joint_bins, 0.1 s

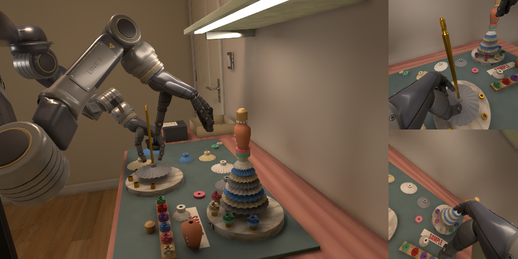R joints 47 65 -62 111 45 -98 42, 499 -198 1079, 0 0 -100, 100 0 0, 96, tips 15 -12 123, 21 106 124, 4 106 125, -13 107 122, -28 104 102. L joints 54 48 -104 118 21 -63 79, 422 24 935, 0 -45 -89, -100 0 1, 20, tips 15 -23 124, 15 -71 126, 6 -43 73, -10 -40 63, -21 -39 58. Torso joints 630. Base. Camera 422 -805 1245, 16 95 -27, 98 -19 -7

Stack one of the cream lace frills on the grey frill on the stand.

128 128 128 128 128 128 128 255 128 128 128 128 128 128 128 128 128 128 128 128 128 128 128 132 135 131 131 140 131 121 53 128 128 128 128 128 128 128 128 128 128 128 128 128 128 128 128 128 128 128
